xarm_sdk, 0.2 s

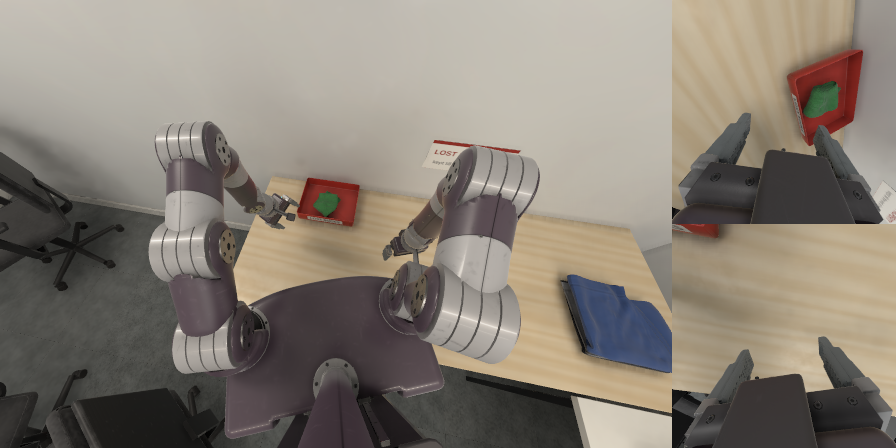R 241 -279 944, 10 -1 -100, -2 -100 1, 94. L 471 87 932, 26 -31 -91, 60 -69 41, 91. Base. Camera 6 -12 1665, 47 -9 -88, -18 -98 0
right.set_servo_cartesian([240.5, -279.1, 944.0, 179.7, -5.5, -1.2])
right.set_gripper_position(850)
left.set_servo_cartesian([471.5, 87.1, 931.8, 155.8, 0.5, 41.0])
left.set_gripper_position(820)
base.move(0.0, 0.0, 0.0)

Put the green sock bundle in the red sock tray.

right.set_servo_cartesian([240.6, -279.3, 944.1, 179.6, -5.5, -1.2])
left.set_servo_cartesian([455.5, 108.0, 941.4, 157.2, 0.4, 42.6])
left.set_gripper_position(839)
base.move(0.1, 0.0, 0.0)
